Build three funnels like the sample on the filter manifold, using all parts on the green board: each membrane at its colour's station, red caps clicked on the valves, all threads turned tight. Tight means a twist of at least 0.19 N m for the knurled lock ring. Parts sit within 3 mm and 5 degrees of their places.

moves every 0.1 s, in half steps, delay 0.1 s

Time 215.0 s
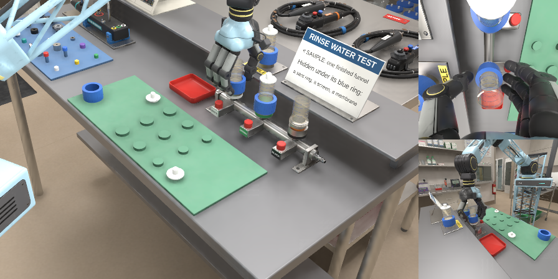C537 R522666537500600500427500431064t500455676i530542678m500543678r470542678e487541442

R500498500502450499500t500510500i500490500m500489500r500490500
R498498501502476499500t500512500i500489500m500493500r500488500
R500500500t500504500i500499500m500499499r500499500
Rt500502499i500501500m500496499r500501500
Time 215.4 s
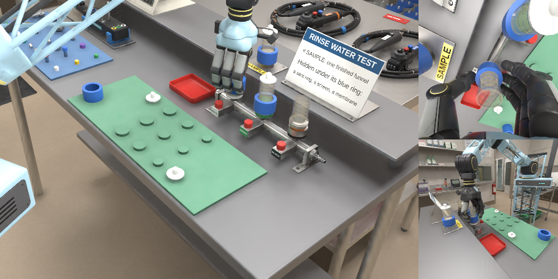C537 R522666537501600500459501409053t500463676i530533678m500539679r470533678e489543439

Rt500507498i500500499m500492498r500500499
Rt500512497i500496499m500489498r500496499
Rt500512497
R500500500500508500500t500514497i500494499m500487498r500494499
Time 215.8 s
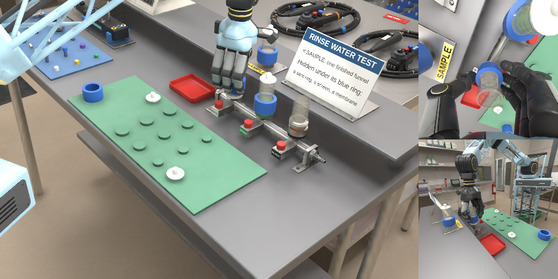C537 R522666537501600501459501409052t500464676i530532677m500539678r470532678e489543439

R501500497500532500500m500486498r500495499
R501500497500560500500
R501500497500584500500i500498500
R501500497500596500500t500514497
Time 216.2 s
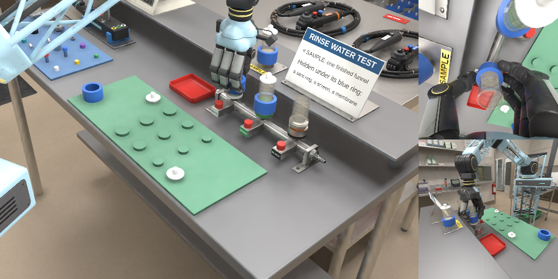C537 R522666537501600500442501419051t500465676i530527676m500539679r470526677e488542441

R500500496500602500500r500499500
R500502496500602500500
R498502496500604500500
R498502496498604501500
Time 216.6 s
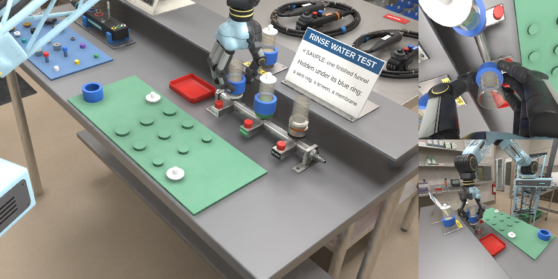C537 R522666537501600500404501473051t500465676i530526677m500539679r470525677e482538445

R498502496498602501500m500485497
R496502497500602500500
R495500496499602498500
R496502497499602498500
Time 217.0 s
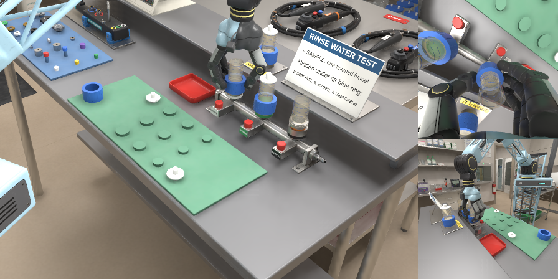C537 R523667536500600500410500543051t500465676i530527677m500539679r470525677e476536450

R495502498498602501500
R495500498500604500500
R495502498500604500500
R496500500500602500500
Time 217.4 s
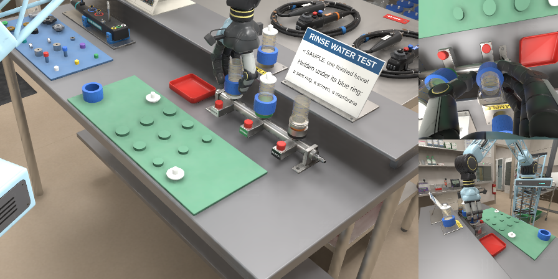C537 R522667536500600500459500591051t500465676i530527677m500540679r470525677e470534455

R496500500498602501500
R495502503498602501500
R495502503499602498500
R496500502499600498500
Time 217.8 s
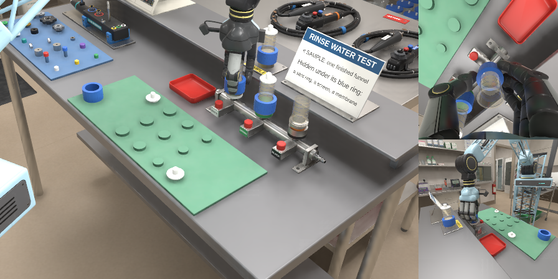C537 R522667536499600500529500596051t500466676i530527677m500540679r470525677e463533460

R497500504500602500500
R497502504500602500500
R497500504500602500500
R498500505498600501500
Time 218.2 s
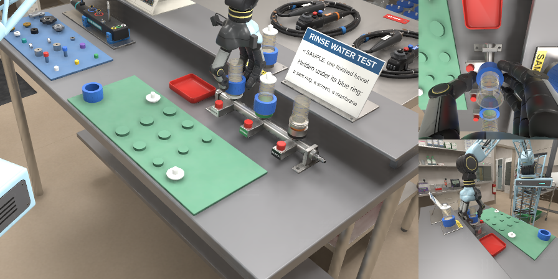C537 R521667536499600500584500554051t500466676i530527677m500540679r470525677e456533465

R500500504498600501500
R500500504499600498500
R502500504499602498500
R501500502500602500500
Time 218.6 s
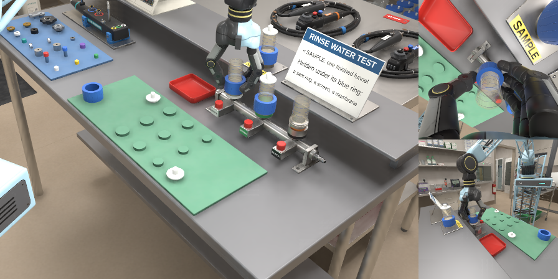C537 R521667536499600500599501487051t500466676i530527677m500540679r470525677e450535471

R504502503500602500500
R503500501500600500500
R503500501500600500500
R503500501500602500500
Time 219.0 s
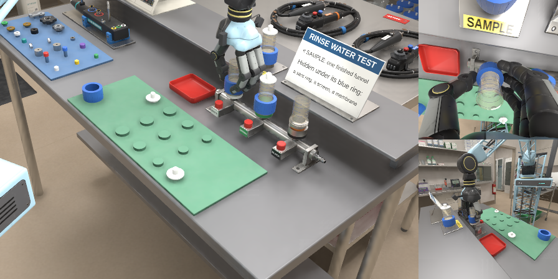C537 R521667537500600500567501426051t500466676i530527677m500540679r470526677e443538476

R502500499500602500500
R502500499500600500500
R504500498500598500500
R504500498498598501500
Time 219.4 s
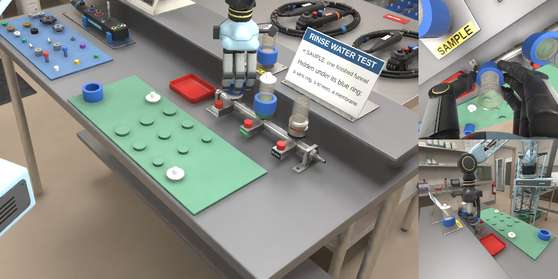C537 R521667537500600501503501400051t500466676i530527677m500540679r470525677e438541480

R501500497498596501500
R501500497500594500500
R501500497499584498500
R501500497499570498500t500510497i500498500m500487498
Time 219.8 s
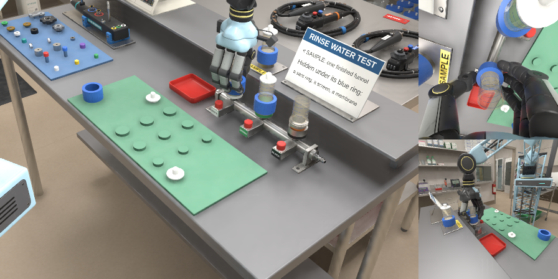C537 R522667537500600501440501420051t500466676i530527677m500540679r470525677e433546484

R498500496500542500500t500504499i500499500m500495499
R498498496t500499500i500501500m500501500r500501500
hold
Ri500502500m500501500r500502500
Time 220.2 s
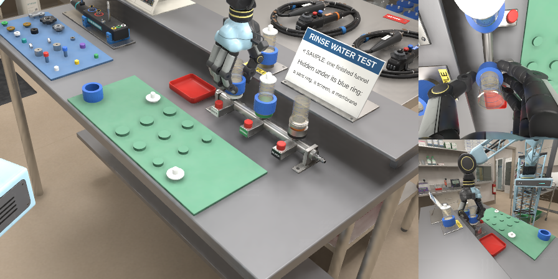C537 R522667537500600501417501444053t500464676i530526677m500540679r470525677e431547486

Rt500500499i500502500m500501500r500502500
Rt500498500i500503500m500503500r500503500
Rt500494500i500509501m500506500r500509501
Rt500491500i500513501m500507500r500514501
hold
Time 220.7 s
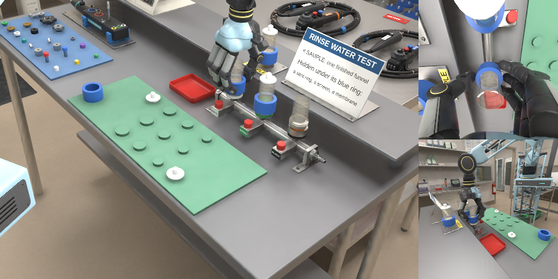C537 R522667537500600501417501444059t500461676i530531677m500543679r470529677e431547486

R500500500500498500500t500496500m500501500
R500500500500478500500t500499500i500503500m500499499r500504500
R500500500500450500500i500502500m500497499
R498500501500424500500e515488490
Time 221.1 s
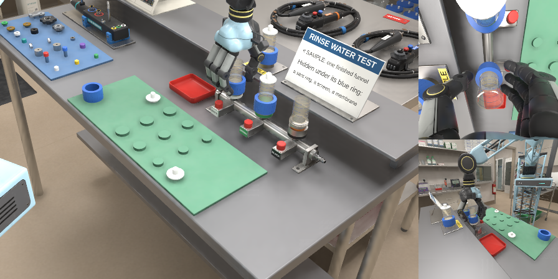C537 R522667537500600501420501440069t500455676i530541678m500547679r470541678e431547486

R498500501500412500500m500497500
R498500501500404500500
R500498500500402500500
R500500500500400500500m500499500
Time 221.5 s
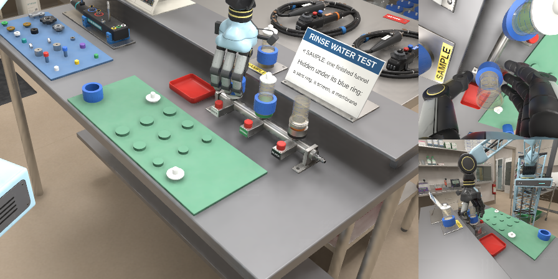C537 R522667537500600500466500406066t500455676i530542678m500544678r470542678e435544483

R496500502500400500500
R497498499500400500500
R497500499501402502500
R499500498501402502500
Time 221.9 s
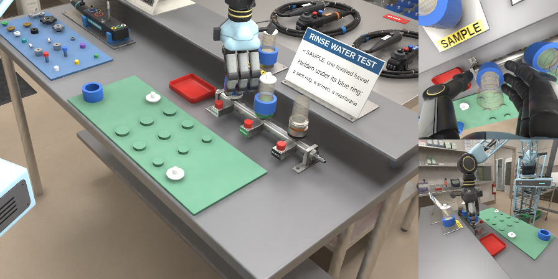C537 R521667537500600500535500406065t500455676i530542678m500543678r470542678e440540478

R499500498500400500500
R499498498500400500500
R498500496500400500500
R499500498501402502500
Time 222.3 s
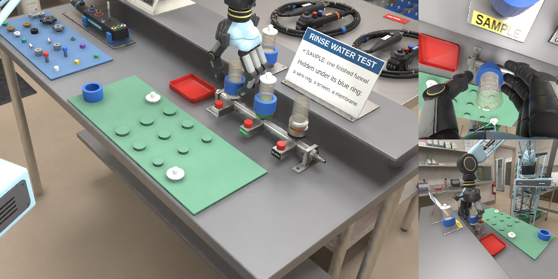C537 R521667537500600500587500451065t500455676i530542678m500543678r470542678e446537474

R501500497501402502500
R501498497500400500500
R501500497500400500500
R499500498500400500500
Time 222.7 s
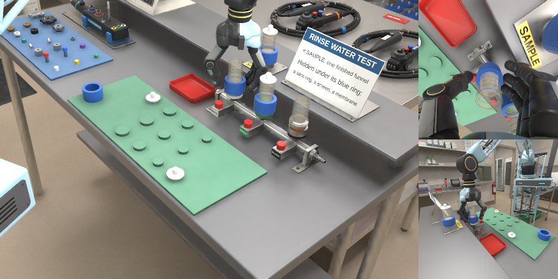C537 R521667536500600500598500518065t500455676i530542678m500543678r470542678e453534468

R501500497501402502500
R502498499501402502500
R502498499500400500500
R502500499500400500500
